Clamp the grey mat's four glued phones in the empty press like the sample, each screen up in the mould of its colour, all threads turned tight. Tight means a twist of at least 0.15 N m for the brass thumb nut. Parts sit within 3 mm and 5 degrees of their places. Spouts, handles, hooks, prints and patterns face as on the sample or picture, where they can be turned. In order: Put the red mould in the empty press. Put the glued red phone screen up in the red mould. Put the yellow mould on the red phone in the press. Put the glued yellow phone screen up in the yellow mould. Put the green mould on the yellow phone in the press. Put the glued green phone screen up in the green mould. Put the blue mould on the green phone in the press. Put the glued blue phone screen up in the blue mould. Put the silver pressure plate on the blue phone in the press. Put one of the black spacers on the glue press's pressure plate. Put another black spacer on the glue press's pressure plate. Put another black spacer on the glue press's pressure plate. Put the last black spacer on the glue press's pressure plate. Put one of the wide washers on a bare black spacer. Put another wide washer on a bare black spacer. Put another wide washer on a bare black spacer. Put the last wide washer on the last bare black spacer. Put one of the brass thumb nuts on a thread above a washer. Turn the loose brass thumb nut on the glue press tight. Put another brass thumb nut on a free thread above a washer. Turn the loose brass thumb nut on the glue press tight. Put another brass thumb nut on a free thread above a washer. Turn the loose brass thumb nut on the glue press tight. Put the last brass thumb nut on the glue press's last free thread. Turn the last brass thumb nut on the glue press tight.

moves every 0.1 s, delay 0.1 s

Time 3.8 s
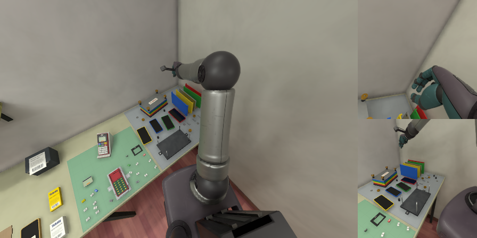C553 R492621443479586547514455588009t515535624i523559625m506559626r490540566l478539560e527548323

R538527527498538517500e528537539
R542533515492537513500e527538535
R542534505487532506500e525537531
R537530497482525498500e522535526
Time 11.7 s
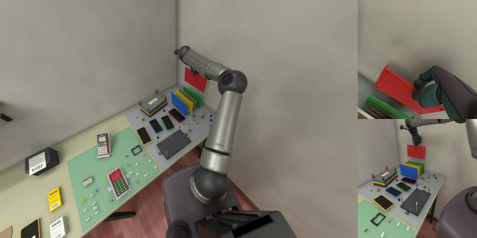C553 R525622443507598516569483570000t515539624i523554625m506554625r490542556l478542551e548565336

R440500466522482498500e502471474
R438504466522481499500
R438506466522481499500
R437506466523481499500
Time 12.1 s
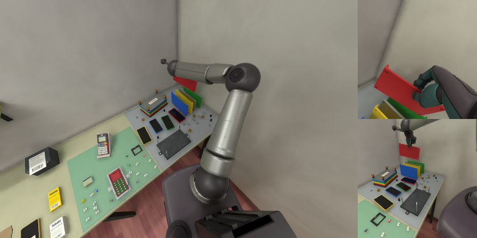C553 R503622433503590543552462576000t515539624i523554625m506554625r490542556l478542551e547556328

R437507467523480498500e486496501
R438506468524479498500e486504509
R439507469525479498500e485512516
R438506470526479499500e482518521
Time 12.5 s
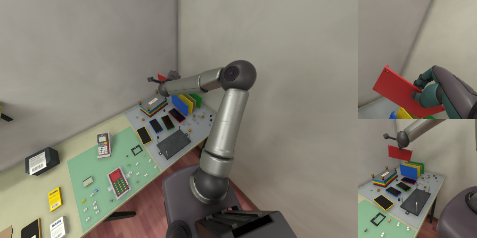C553 R481625423492574567532438572000t515539624i523554625m506554625r490542556l478542551e542556330

R437506470526478499500e478524526
R438506471527478499500e475528528
R439507471527477498500e470532528
R439507472528477498500e467535527
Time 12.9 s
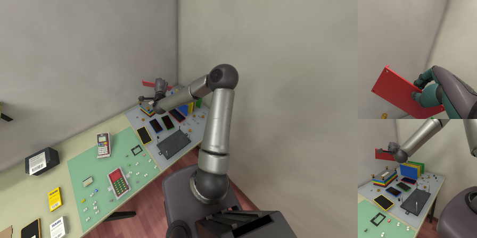C553 R458626414473550582513417555000t515539624i523554625m506554625r490542556l478542551e533565339

R439507472528477498500e464536525
R439507472527477498500
R439508472527478498500
R445507475524480499500
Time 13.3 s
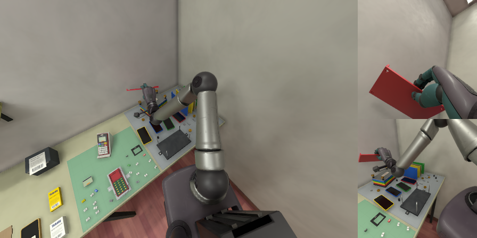C553 R435628405451524584498404526000t515539624i523554625m506554625r490542556l478542551e520577347

R455506479520483499500
R471503486513489499500
R486500492507494500500
hold
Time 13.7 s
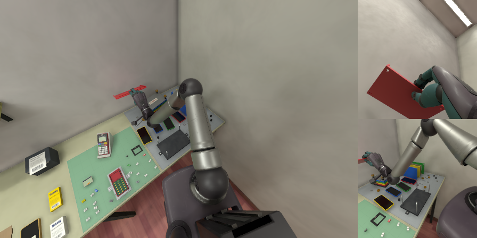C553 R422630399439509578494400507000t515540624i523555625m506555625r490542556l478542551e511584348

hold
hold
hold
hold
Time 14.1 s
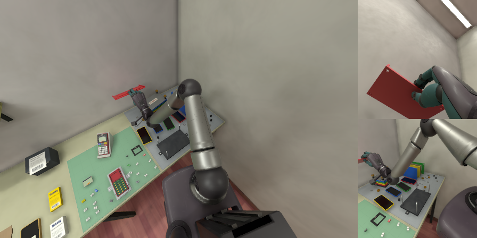C553 R421630399438509578495400507000t515540624i523555625m506555625r490542556l478542551e511584348

R502498501
R503498501
hold
hold
hold
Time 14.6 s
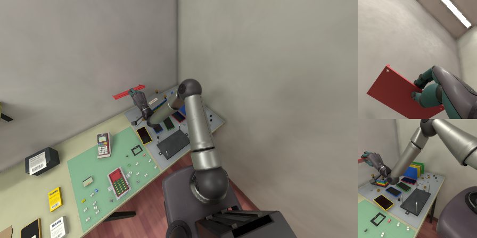C553 R422629399438509578495400507000t515540624i523555625m506555625r490542556l478542551e511584348

hold
R501499499 B496498500
B489494500
B481489500
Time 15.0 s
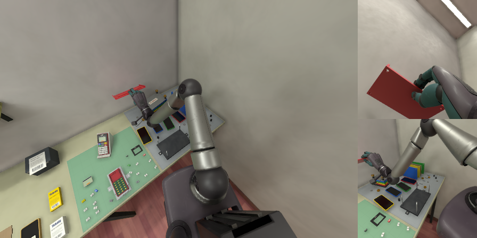C553 R422630399438509578494400507000t515540624i523555625m506555625r490542556l478542551e512584347

B474484500
B467480499
B461477499
B456474500
